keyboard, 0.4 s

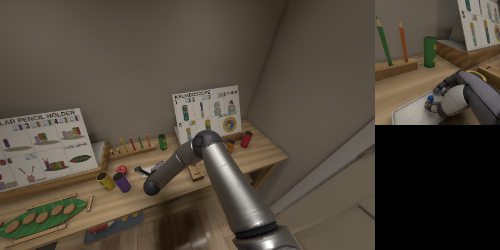R -178 619 387, -54 72 43, 63 0 78, 11, tips 13 23 104, 12 57 105, 5 36 62, -9 34 55. Base. Head -19 39. Camera 639, 0 64 77, 100 0 0

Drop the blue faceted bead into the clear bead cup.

> a1 f1 w1 x4 thumb 0 3 0 index 1 -3 0
